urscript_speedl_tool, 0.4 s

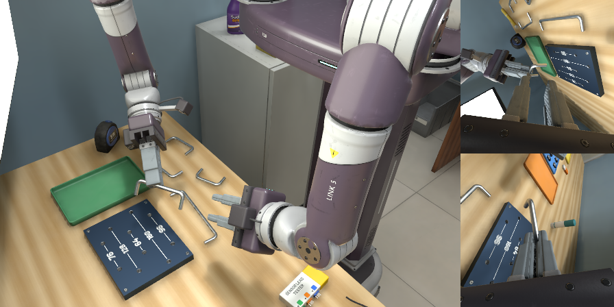R -150 565 589, 19 50 -84, -11 -84 -53, 7. L -19 535 486, -63 44 64, -22 68 -69, 24. Camera 700, 0 65 76, 100 0 0

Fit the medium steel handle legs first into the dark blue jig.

speedl(in_tool([-0.014, -0.024, 0.020, 0.24, -0.33, 0.72]), a=5) # right
rq_move(255) # right
speedl(in_tool([0.000, 0.000, 0.000, 0.00, 0.00, 0.00]), a=5) # left
rq_move(190) # left
